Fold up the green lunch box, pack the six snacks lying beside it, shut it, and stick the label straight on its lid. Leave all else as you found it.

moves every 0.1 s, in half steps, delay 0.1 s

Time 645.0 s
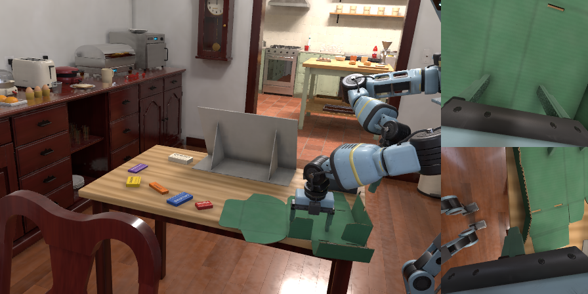C519 R639639552474596489404476514000e639562631 L580655520503598520599500485099e631570462

R500574500e508542488 L502526499
R496568507e508532492
R486546519
R474524534
R462510545
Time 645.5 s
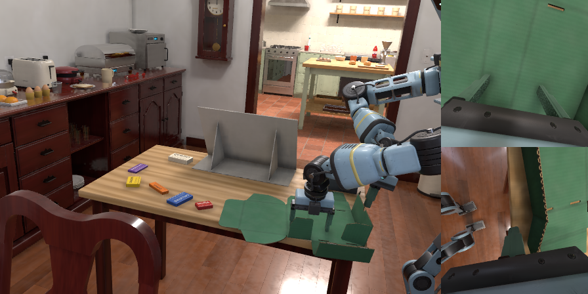C519 R638654555474596489404476514000e641570630 L580655520503598520599500485099e631570462

R452504545
R447502539
R445500532
R447496518501502496500
R449490496499502489500
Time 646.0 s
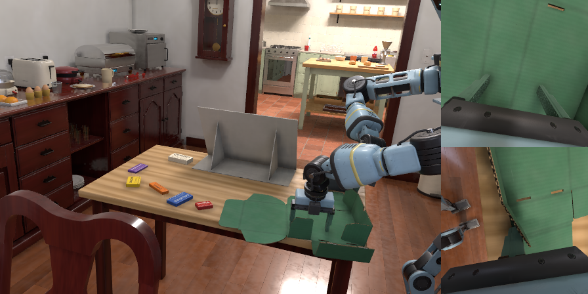C519 R625655566475596490404476514000e644566639 L580655520503598520599500485099e631570462

R455486475497500482500
R463482462496498476500
R474486466498500479500e477482462
R485492481
R495500496499500498500
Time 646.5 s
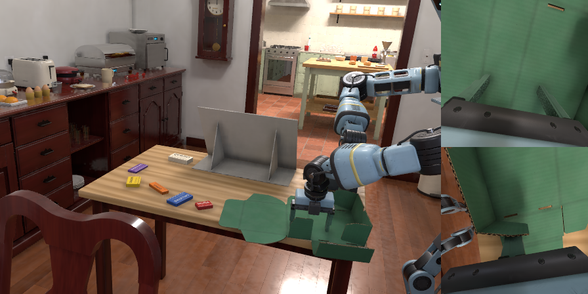C519 R616651559491599488401492515000e639560632 L580655520503598520599500485099e631570462

hold
hold
R534494489500500492540
R564490481498500485540
R544494483499500489540
